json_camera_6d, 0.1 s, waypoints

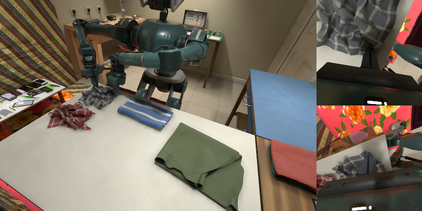R -378 -118 908, 3 84 54, 54 -47 70, 2. L -246 -71 865, -23 78 59, 36 -49 79, 2. Base. Camera 1275, 7 -78 -62
{"right": {"position": [-0.378, -0.118, 0.908], "rotation": [-0.840, -0.276, 0.467, 0.542, -0.469, 0.697], "gripper": 0.002}, "left": {"position": [-0.246, -0.071, 0.865], "rotation": [-0.903, -0.396, 0.166, 0.361, -0.492, 0.792], "gripper": 0.002}, "base": [0.000, 0.000, 0.000]}

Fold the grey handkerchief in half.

{"right": {"position": [-0.378, -0.122, 0.904], "rotation": [-0.836, -0.275, 0.475, 0.547, -0.478, 0.687], "gripper": 0.004}, "left": {"position": [-0.246, -0.077, 0.860], "rotation": [-0.904, -0.394, 0.166, 0.363, -0.501, 0.786], "gripper": 0.003}, "base": [0.000, 0.000, -0.001]}
